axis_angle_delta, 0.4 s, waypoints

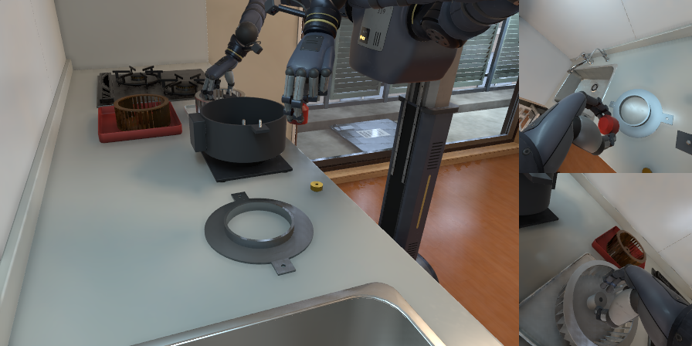R 495 -241 57, 0 0 -100, 98 18 0, 35, tips 15 24 124, 24 73 125, 6 73 125, -10 41 65, -21 39 59. L 486 339 212, 0 0 -100, -64 -77 0, 29, tips 14 -24 124, 24 -69 125, 6 -68 126, -10 -43 56, -22 -42 51. Base. Camera 785 979 454, -29 -83 -47, -95 32 2

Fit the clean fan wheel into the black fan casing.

right position: -0.1 0.0 -1.7; rotation: 0.09 -0.79 -0.60 0.1; gripper: 4.0; thumb: 0.0 -0.4 0.0; index: 0.1 0.1 0.0; middle: 0.0 0.2 0.0; ring: 0.0 0.0 0.1; little: 0.0 0.0 0.1
left position: 0.0 0.0 0.1; rotation: -0.67 -0.72 0.19 0.1; gripper: 1.5; thumb: 0.1 -2.2 -0.7; index: -0.1 1.2 -0.3; middle: 0.0 1.0 -0.3; ring: 0.0 0.0 0.0; little: 0.0 0.0 0.0
base: 0.0 0.0 0.0
